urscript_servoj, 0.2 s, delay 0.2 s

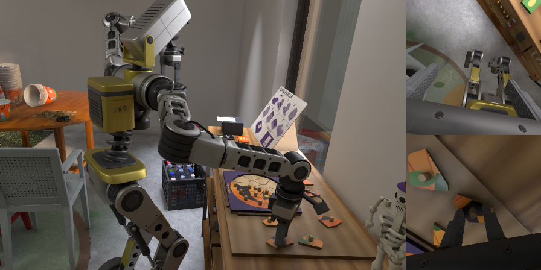R joints 98 123 -109 95 -95 78 41, 147 -626 38, 0 0 -100, -93 -37 0, 30. L joints -16 135 48 126 -41 82 -122, 287 184 310, 0 0 -100, 0 -100 0, 110. Torso joints 381. Base. Camera -435 -988 549, 59 73 -34, 79 -61 6
servoj([1.7032, 2.1496, -1.9024, 1.6561, -1.6593, 1.3567, 0.7236]) # right
rq_move(186) # right
servoj([-0.2760, 2.3648, 0.8337, 2.1944, -0.7226, 1.4259, -2.1323]) # left
rq_move(0) # left
set_torso([0.381])
set_base([0.000, 0.000, 0.0000])

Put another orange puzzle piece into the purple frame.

servoj([1.7039, 2.1481, -1.9103, 1.6538, -1.6600, 1.3477, 0.7239]) # right
rq_move(255) # right
set_base([0.000, 0.000, 0.0004])
